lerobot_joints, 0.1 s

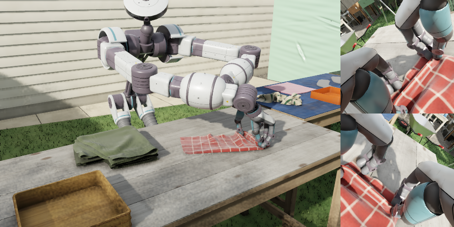R joints 112 6 -86 45 110 -60 -54, 916 139 826, 1 -1 -100, 11 99 -1, 0, tips 22 57 152, 30 74 153, 6 59 152. L joints 114 38 -94 102 46 -100 114, 794 184 824, 2 4 -100, -64 -77 -4, 35, tips 22 -30 153, 30 -86 154, 6 -85 154. Torso joints 366. Base. Camera 1739 -795 1383, -81 48 -33, 51 86 -2
{"right_j1.pos": 112.5, "right_j2.pos": 5.8, "right_j3.pos": -86.2, "right_j4.pos": 44.5, "right_j5.pos": 109.9, "right_j6.pos": -60.5, "right_j7.pos": -53.7, "right_grip.pos": 0, "right_thumb_x.pos": 22.0, "right_thumb_y.pos": 57.3, "right_thumb_z.pos": 152.0, "right_index_x.pos": 29.9, "right_index_y.pos": 74.2, "right_index_z.pos": 153.4, "right_middle_x.pos": 6.4, "right_middle_y.pos": 58.6, "right_middle_z.pos": 151.7, "left_j1.pos": 113.5, "left_j2.pos": 38.0, "left_j3.pos": -94.2, "left_j4.pos": 101.6, "left_j5.pos": 45.9, "left_j6.pos": -99.5, "left_j7.pos": 114.1, "left_grip.pos": 30, "left_thumb_x.pos": 22.0, "left_thumb_y.pos": -30.2, "left_thumb_z.pos": 152.9, "left_index_x.pos": 29.6, "left_index_y.pos": -86.1, "left_index_z.pos": 154.4, "left_middle_x.pos": 5.8, "left_middle_y.pos": -85.4, "left_middle_z.pos": 154.3, "t1.pos": 366.1, "forward.pos": 0.0, "left.pos": 0.0, "turn_left.pos": 0.0}

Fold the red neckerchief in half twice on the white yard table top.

{"right_j1.pos": 112.5, "right_j2.pos": 5.8, "right_j3.pos": -86.2, "right_j4.pos": 44.5, "right_j5.pos": 109.9, "right_j6.pos": -60.5, "right_j7.pos": -53.7, "right_grip.pos": 0, "right_thumb_x.pos": 24.8, "right_thumb_y.pos": 83.1, "right_thumb_z.pos": 139.2, "right_index_x.pos": 29.2, "right_index_y.pos": 58.6, "right_index_z.pos": 147.8, "right_middle_x.pos": 6.4, "right_middle_y.pos": 53.6, "right_middle_z.pos": 148.8, "left_j1.pos": 113.5, "left_j2.pos": 38.0, "left_j3.pos": -94.2, "left_j4.pos": 101.8, "left_j5.pos": 45.9, "left_j6.pos": -99.7, "left_j7.pos": 114.3, "left_grip.pos": 26, "left_thumb_x.pos": 21.4, "left_thumb_y.pos": -31.9, "left_thumb_z.pos": 152.9, "left_index_x.pos": 29.6, "left_index_y.pos": -83.7, "left_index_z.pos": 154.4, "left_middle_x.pos": 5.8, "left_middle_y.pos": -83.7, "left_middle_z.pos": 153.8, "t1.pos": 366.1, "forward.pos": 0.0, "left.pos": 0.0, "turn_left.pos": 0.0}
